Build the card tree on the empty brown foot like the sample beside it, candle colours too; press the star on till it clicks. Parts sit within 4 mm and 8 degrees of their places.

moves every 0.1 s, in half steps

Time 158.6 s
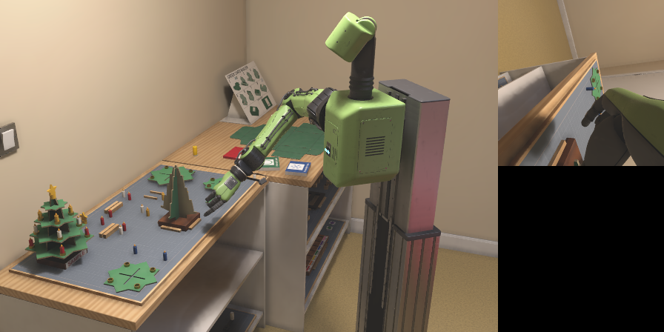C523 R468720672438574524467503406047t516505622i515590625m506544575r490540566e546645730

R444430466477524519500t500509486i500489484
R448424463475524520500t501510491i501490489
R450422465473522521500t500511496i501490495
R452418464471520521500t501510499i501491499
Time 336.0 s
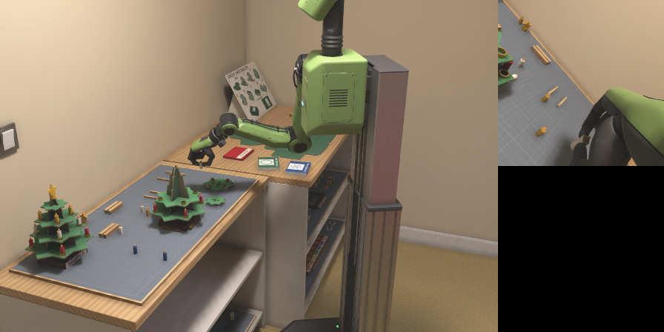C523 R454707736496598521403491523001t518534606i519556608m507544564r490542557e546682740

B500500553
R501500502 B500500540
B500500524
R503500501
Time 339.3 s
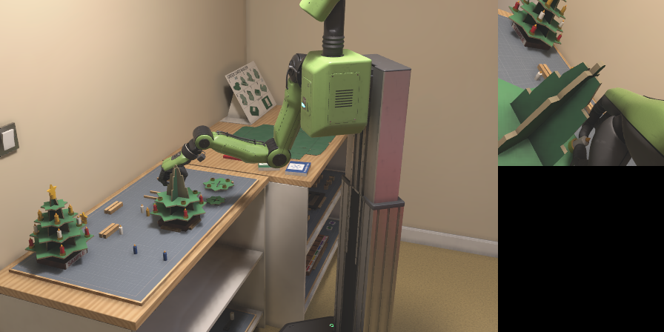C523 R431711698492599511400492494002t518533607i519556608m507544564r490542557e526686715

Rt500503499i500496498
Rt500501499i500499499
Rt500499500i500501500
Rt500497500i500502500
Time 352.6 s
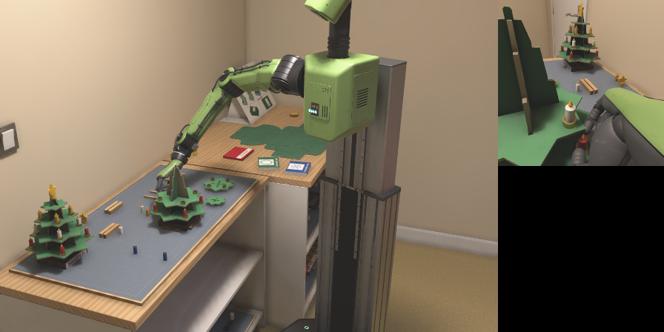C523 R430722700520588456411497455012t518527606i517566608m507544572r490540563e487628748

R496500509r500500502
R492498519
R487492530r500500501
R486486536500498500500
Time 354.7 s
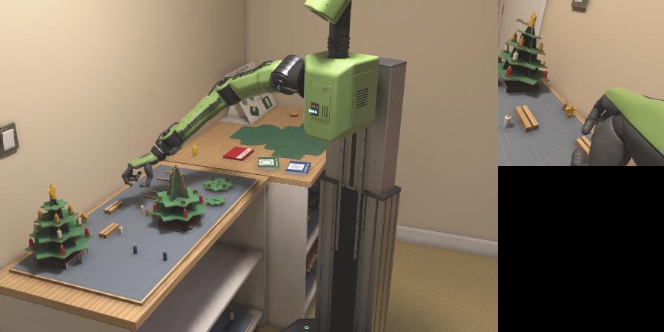C523 R395713702476593471406470481012t518528606i517566608m507544574r490540566e485635744

R439470462519524527500
R445468453521526523500
R456462441526524520500
R464456432528522514500
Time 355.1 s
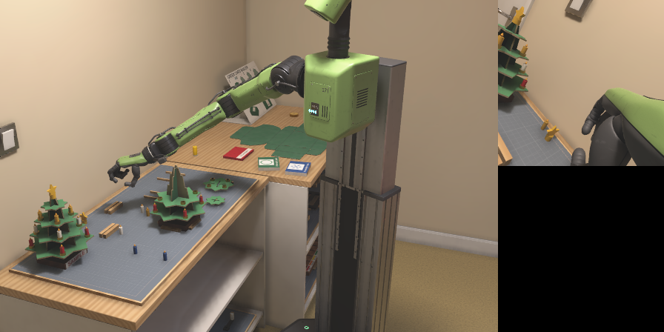C523 R384706692459591491410458491012t518528606i517566608m507544574r490540566e485645738

R476454433525518508500
R487458440520514500500
R493468457515510499500
R497478475509506498500
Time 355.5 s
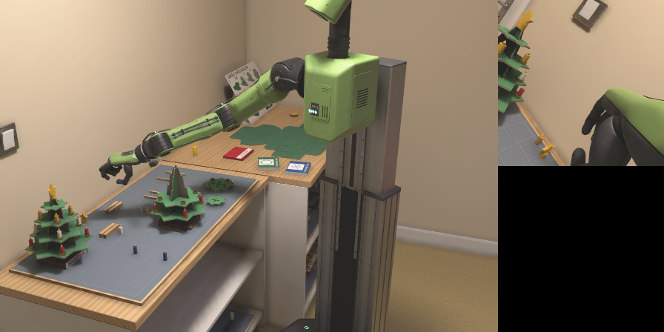C523 R381698682458591507409458494012t518528606i517566608m507544574r490540566e482655727

R500490492
hold
hold
R500500500
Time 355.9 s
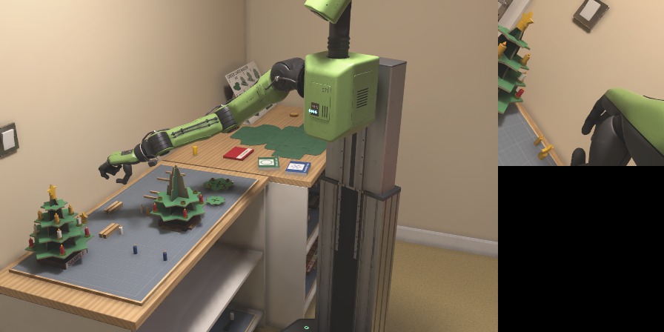C523 R381698681458591508409459494012t518528606i517566608m507544574r490540566e482656725

B499500500
B491500500
B477500500
B467500500
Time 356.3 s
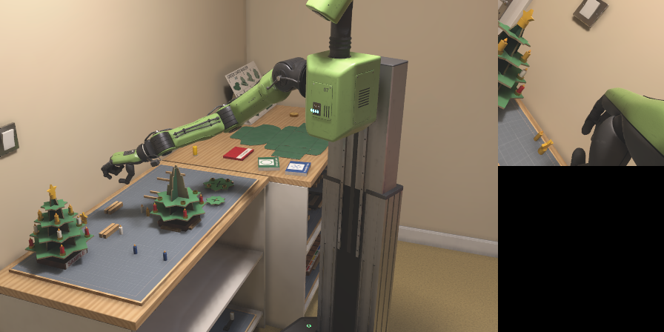C523 R385698685459591508409459494012t518528606i517566608m507544574r490540566e485656728

B467500500
B480500500
B493500494
B501500481
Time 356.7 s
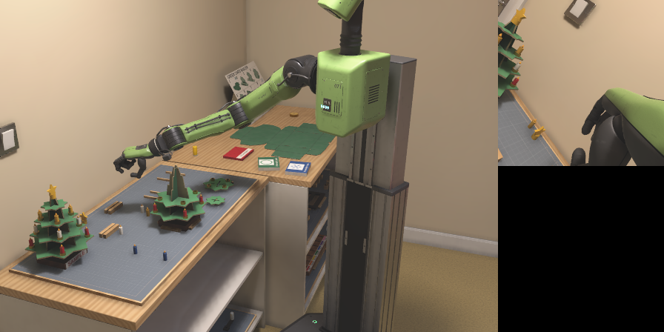C523 R391697693458590508409458495012t518528606i517566608m507544574r490540566e492656735

R493506494 B502500463
B501500446
B500500435
R505498507 B499500430
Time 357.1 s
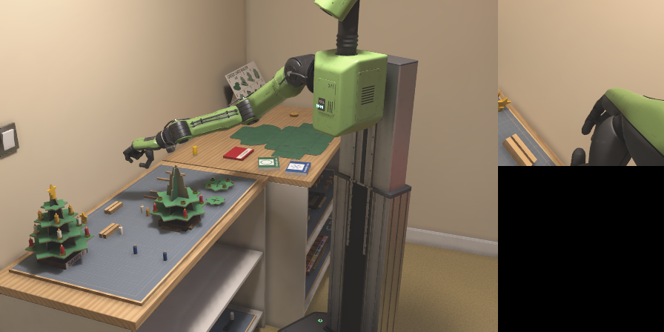C523 R397697723460591514410458510012t518528606i517566608m507544574r490540566e501656747

R500500500 B500500431
B500500437
B500500448
B500500464
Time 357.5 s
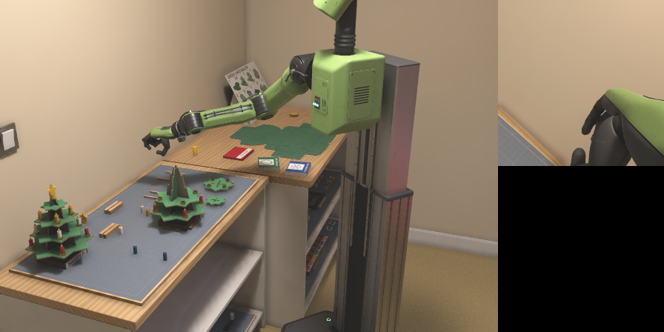C523 R408698754463591521412458525012t518528606i517566608m507544574r490540566e516656762

R500498498 B500500481
hold
R495500493
hold
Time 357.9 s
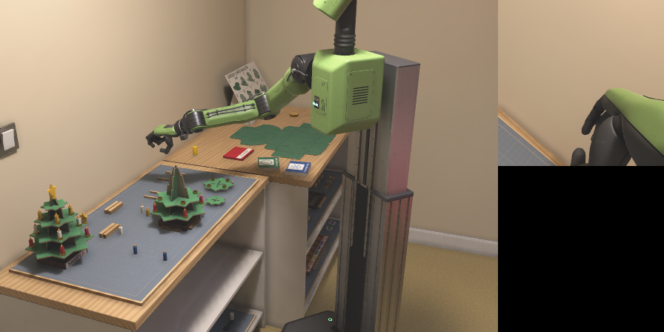C523 R409698757464591522413459526012t518528606i517566608m507544574r490540566e519656763

hold
R502498502
hold
hold
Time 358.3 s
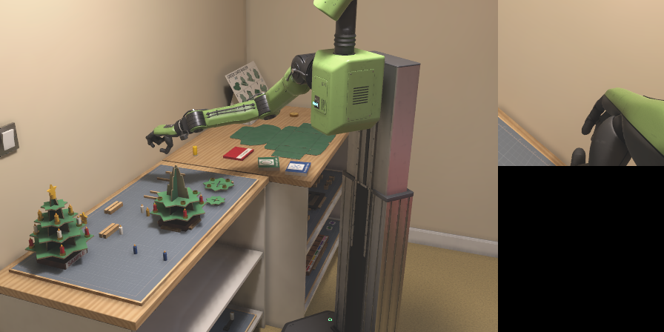C523 R409698757463591522413459526012t518528606i517566608m507544574r490540566e519656763

hold
hold
R497510496500502498500
R493522491501504494500
R484540474500504486500
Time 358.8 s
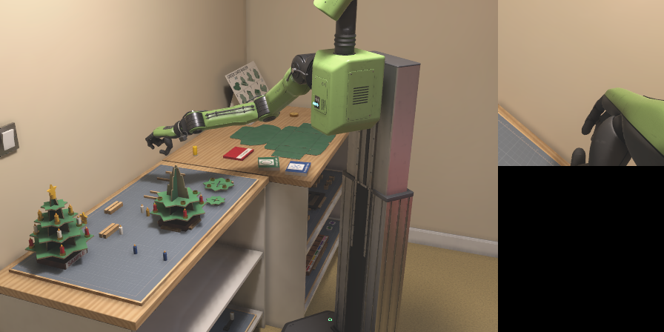C523 R409700756466591522412460527012t518528606i517566608m507544574r490540566e518658761

R480554454499504480500
R477562433497500476500
R477560418495496476500
R479556408495490478500
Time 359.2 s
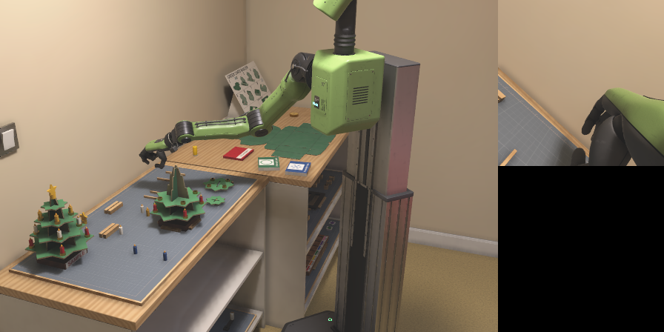C523 R405712744480596520407475528012t518528606i517566608m507544574r490540566e510668743

R483550401495488478500
R484544399495486480500
R486540397494484483500
R488538399494482485500
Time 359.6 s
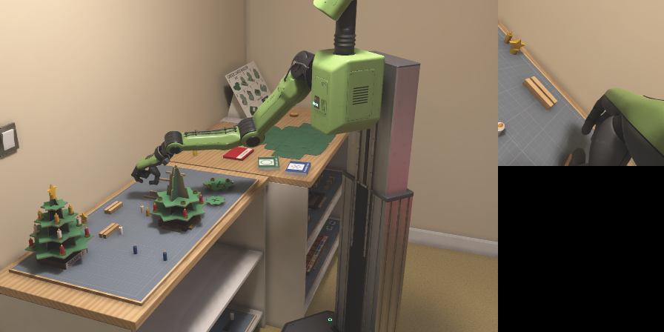C523 R402722723492599515402490519012t518528606i517566608m507544574r490540566e502671726

R493534404494482487500
R495528418496484488500
R499522434497488492500
R500514454497492494500
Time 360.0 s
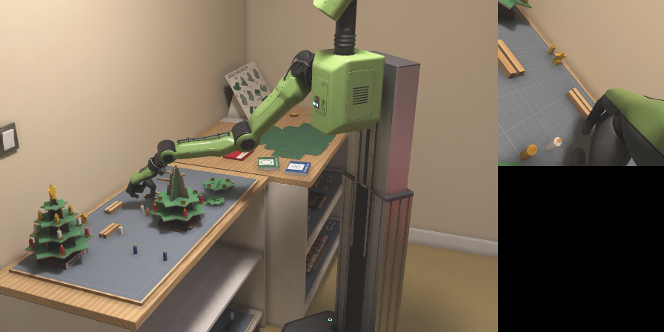C523 R401728706499599512400498508012t518528606i517566608m507544574r490540566e497670714

R500508472497496496500
R500504486
hold
hold
